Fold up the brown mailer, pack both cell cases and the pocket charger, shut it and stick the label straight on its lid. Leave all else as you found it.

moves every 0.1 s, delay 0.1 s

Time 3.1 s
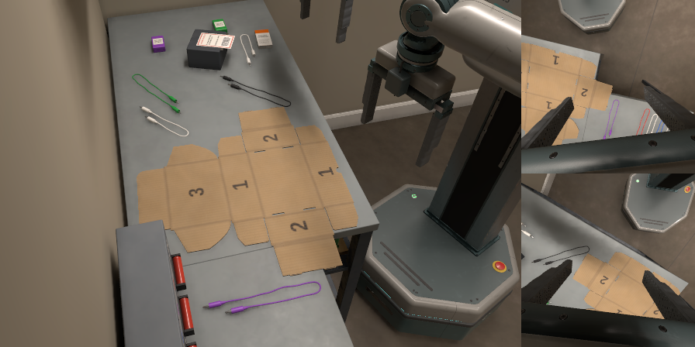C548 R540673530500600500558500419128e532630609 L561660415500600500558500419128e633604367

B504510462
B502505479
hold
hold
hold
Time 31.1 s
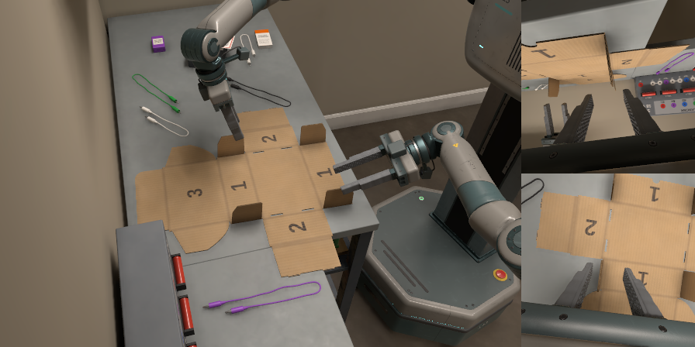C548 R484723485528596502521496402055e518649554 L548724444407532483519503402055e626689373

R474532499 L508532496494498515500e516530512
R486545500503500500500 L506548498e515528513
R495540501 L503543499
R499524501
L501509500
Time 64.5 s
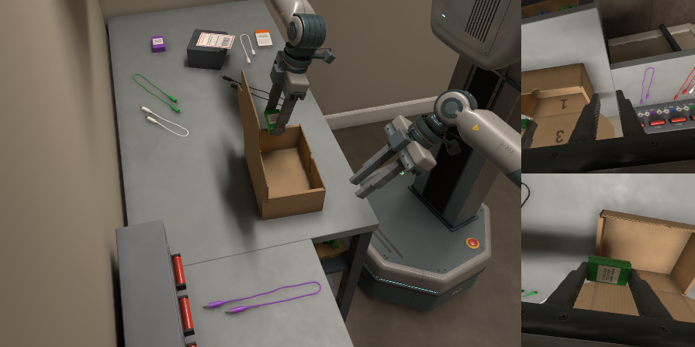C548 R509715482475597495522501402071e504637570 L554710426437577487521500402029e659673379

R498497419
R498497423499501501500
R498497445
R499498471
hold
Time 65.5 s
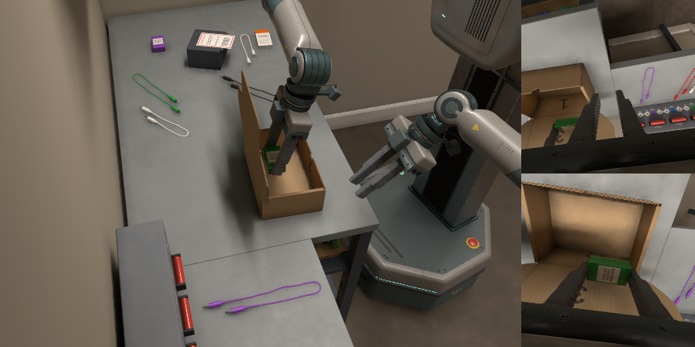C548 R508714451474597495521500402071e514638538 L554710426437577487521500402029e658673379

R500499502
R500499503
hold
R500499502
hold
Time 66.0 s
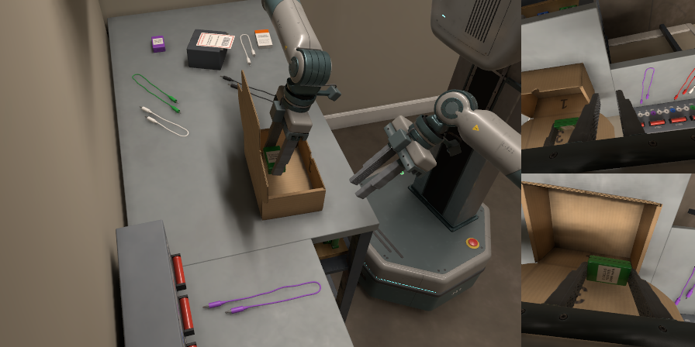C548 R508715451474597495521501402071e514639538 L554710426437577487521500402029e659673379

hold
R499521502e501512499
R498544502e503527497
R499564503e505539495
R499568501e507541495
R500561502e507536496
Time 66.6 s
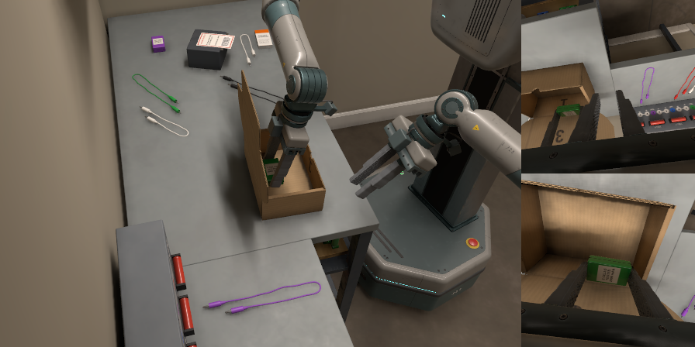C548 R508728451474597495521501402071e514645537 L554710426437577487521500402029e659673379

R501549502
R501530502
hold
hold
hold
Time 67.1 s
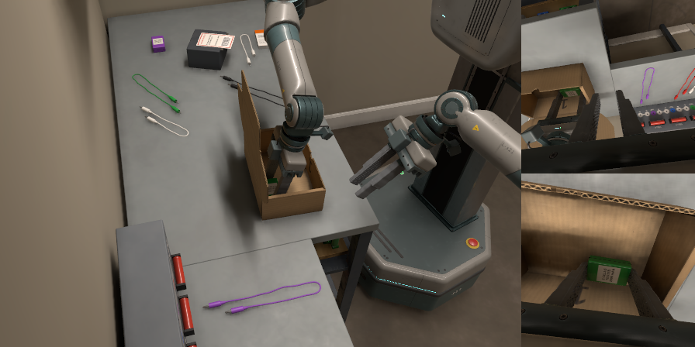C548 R508745451474597495521501402071e516656536 L554710426437577487521500402029e659673379

hold
R501499501500500500510
R501499501500500500508
hold
R500499501
R500494501
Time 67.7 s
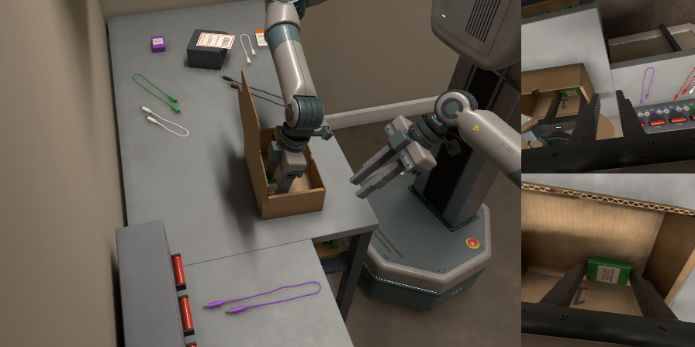C548 R508745451474597495521501402079e517656536 L554710426437577487521500402029e659673379

R500473501
R500447502
R501428507e490458510
R502425517e488455517
R502441538500500500500e483462536 Le500501500
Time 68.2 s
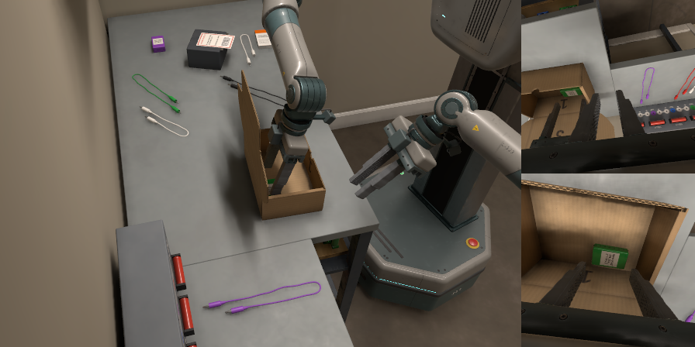C548 R508729452474596495521500402079e515649538 L554710426437577487521501402029e659673379

R502461558500500501500e479474554
R502481574500500502500e478485567
R502492581499500502500e481492572
R503497584500500502500
R503500585500500502500
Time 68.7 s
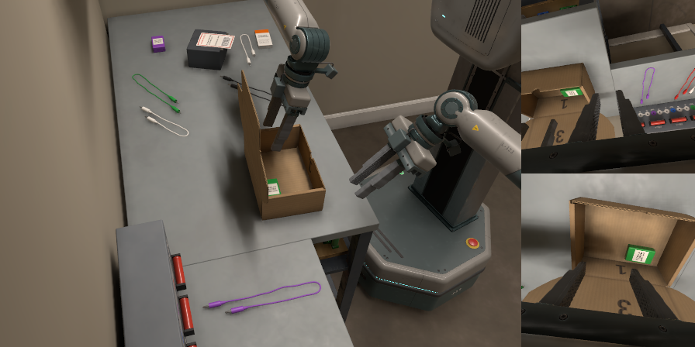C548 R508716476472596493521499402079e506637559 L554710426437577487521501402029e659673379

R501500585500500502500
R498501585500500502500e499499581
R493501584500500502500e504498583
R488500583500500502500e510498584
R483500582501500502500e515500586
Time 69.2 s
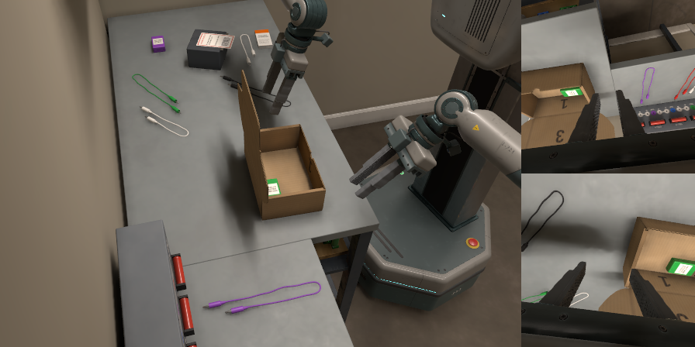C548 R507716510468595492522499402079e504636592 L554710426437577487521501402029e659673379

R477500580500500502500e522501586
R471500578500500502500e528500583
R465500576500500503500e533499580
R460499572500500503500e535500572
R456499570500500503500e537500564
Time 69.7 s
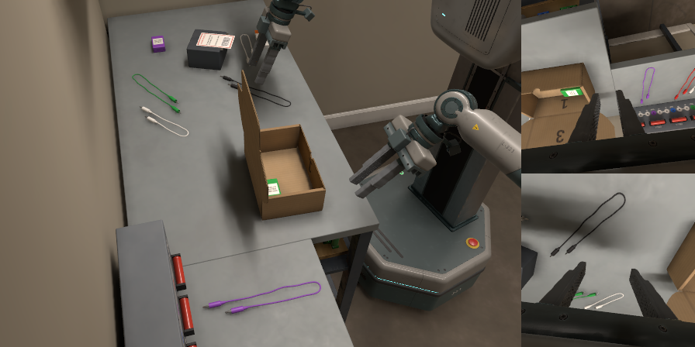C548 R494716544465593491522499403079e516636633 L554710426437577487521500402029e659673379

R452499567500500503500
R449499565500500503500
R446499562500500503500
R443499560500500503500
R442499559500500503500
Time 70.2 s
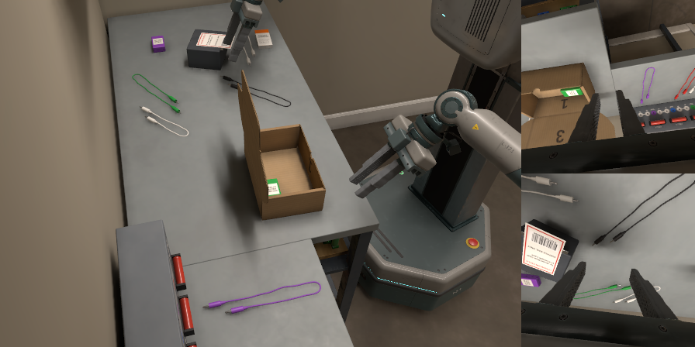C548 R474716568462592491523500403079e527637651 L554710426437577487521500402029e659673379

R442498558500500503500
R442498558500500503500e511499513
R441498558500500504500e507499508
R441498558500500504500e502498504
R441498558499500504500
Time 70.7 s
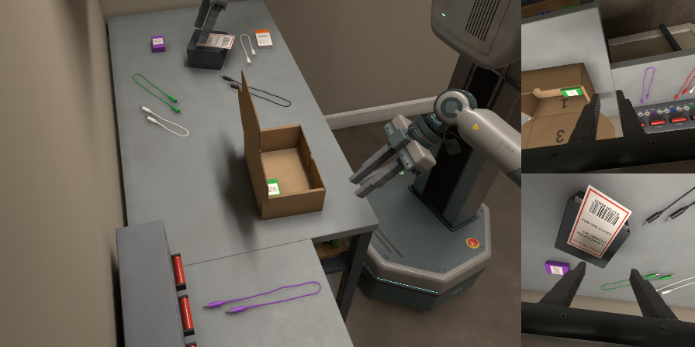C548 R450716591459591490523500403079e534637659 L554710426437577487521500402029e659673379

R441498558
R442499557500500503500
R445507553500500504500
R451515547500500504500
R467515532
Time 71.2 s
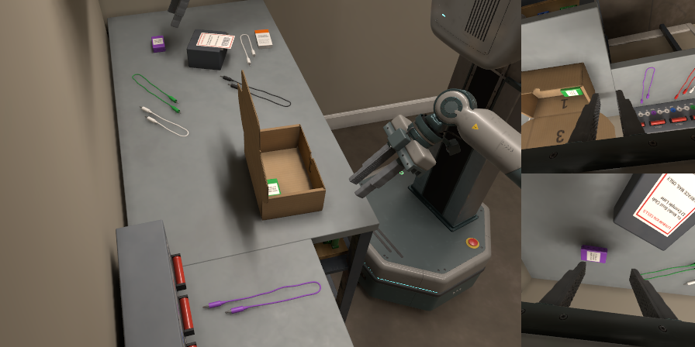C548 R426718615456589489523499403079e532638657 L554710426437577487521500402029e659673379

R483509517
hold
hold
hold
hold
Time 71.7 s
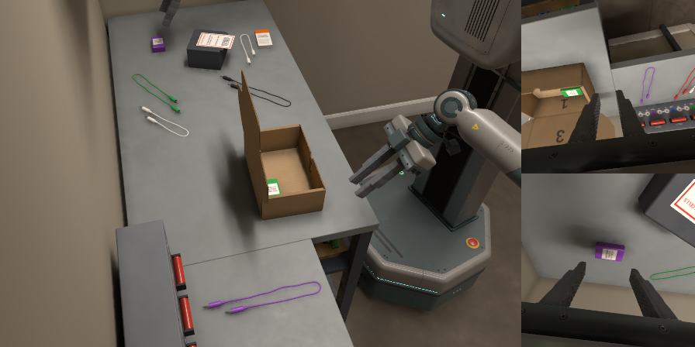C548 R419721621454588489523500403079e529640653 L554710426437577487521500402029e659673379

hold
hold
R502499497
hold
hold
hold
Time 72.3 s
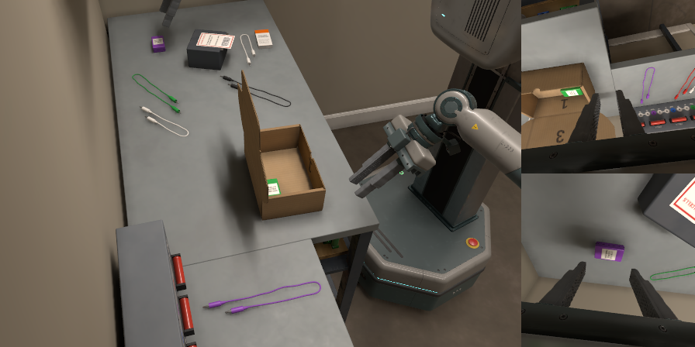C548 R419721620454588489523500403079e529640653 L554710426437577487521500402029e659673379

hold
R494517498500502500516e490505487
R487536497500504500500e481512475
R481552496500505500500e475522465
R479556496e476527461
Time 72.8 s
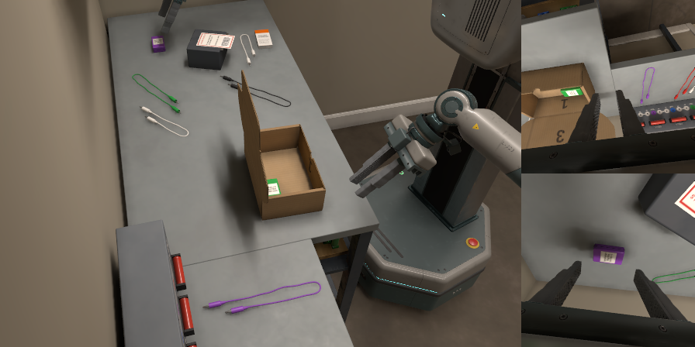C548 R417728620454588490521500402095e527642650 L554710426437577487521500402029e659673379

R483548497
R488536498
R493519499
R498508499
hold
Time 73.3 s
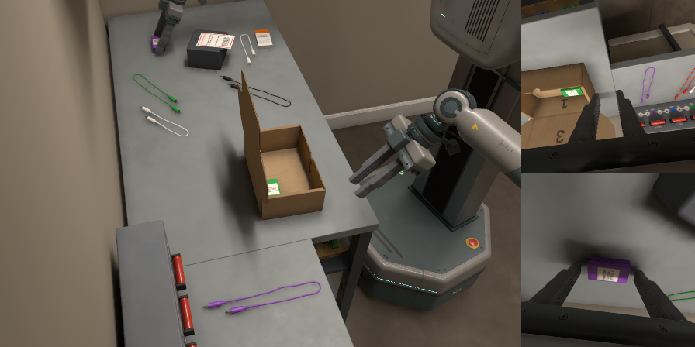C548 R410745619454588491519500402095e519652638 L554710426437577487521500402029e659673379

R501499499
hold
hold
R501498499500501500473
hold
hold
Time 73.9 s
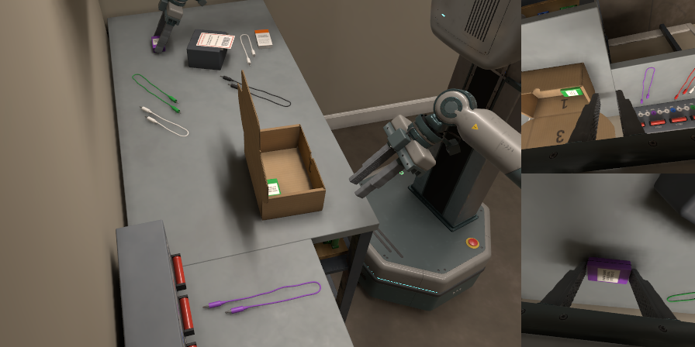C548 R410745619454588491518500402072e519652637 L554710426437577487521500402029e659673379

R502498500500500501494
R502483500
R502457500
R504433497
R510421493e510462522
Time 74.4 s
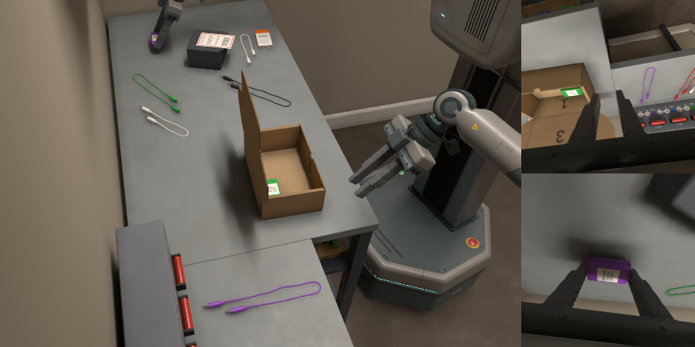C548 R410739619453588492518500402072e520650639 L554710426437577487521500402029e659673379

R522429482e515466525
R539449468
R553471456
R562487449500499499500
R565495445
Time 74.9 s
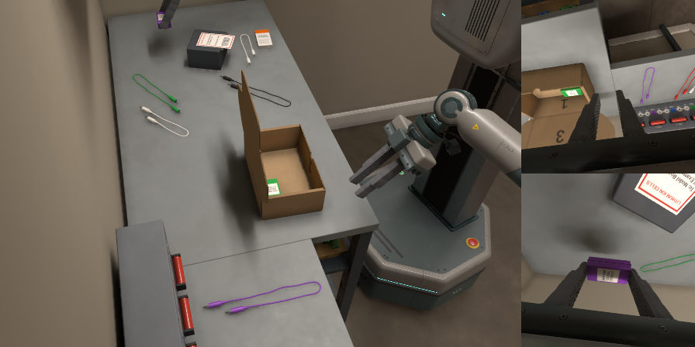C548 R422716608453588492518500402072e527637651 L554710426437577487521500402029e659673379

R567498443
R567499443e506498506 Le498500500
R567499443e501498501
R567500443e496498496
R567500443500499500500e492499492
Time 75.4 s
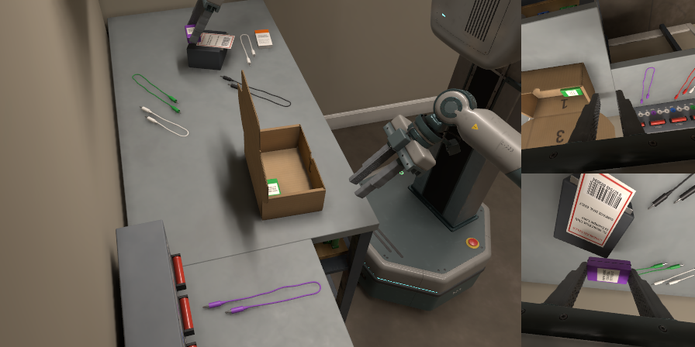C548 R451716584453588492518500402072e532637656 L554710426437577487521500402029e659673379

R567500443e486500485
R567500443e481500478
R565500442e475500470
R563500440e470500462
R559499437499499499500e465501450
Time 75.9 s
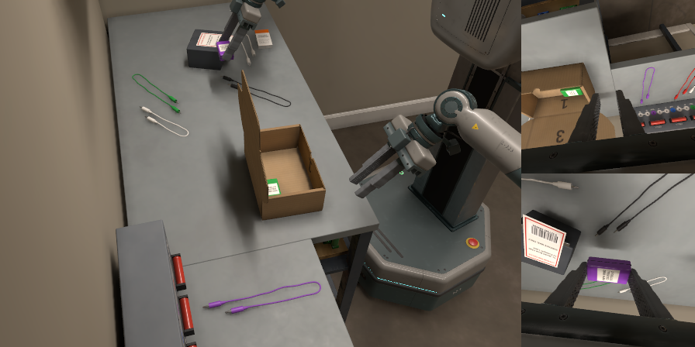C548 R475716563453588492519501402072e527636651 L554710426437577487521500402029e659673379

R555499433e462501439
R550499430e460502428
R544498426e461502418
R537497424500499500500e466503411
R531497421e471502408
